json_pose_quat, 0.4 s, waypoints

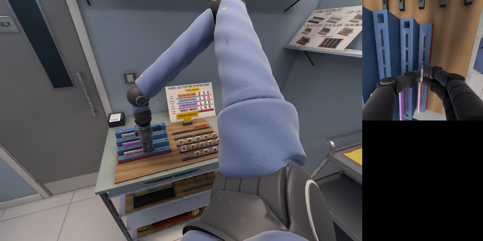R 625 -415 946, 20 -13 -97, -80 55 -24, 0, tips 0 -14 176, 15 9 177, -15 9 177. Base. Head -51 33. Camera 110 -77 1516, 52 -65 -55, -78 -62 0
{"arm": {"position": [0.625, -0.415, 0.946], "rotation": [0.059, -0.462, 0.878, -0.106], "gripper": 0.000, "thumb": [0.000, -0.014, 0.176], "index": [0.015, 0.009, 0.177], "middle": [-0.015, 0.009, 0.177]}, "base": [0.000, 0.000, 0.000], "head": [-0.897, 0.582]}

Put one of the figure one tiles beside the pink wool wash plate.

{"arm": {"position": [0.626, -0.416, 0.944], "rotation": [0.055, -0.467, 0.877, -0.102], "thumb": [0.000, -0.005, 0.172], "index": [0.015, 0.002, 0.174], "middle": [-0.015, 0.001, 0.174]}}
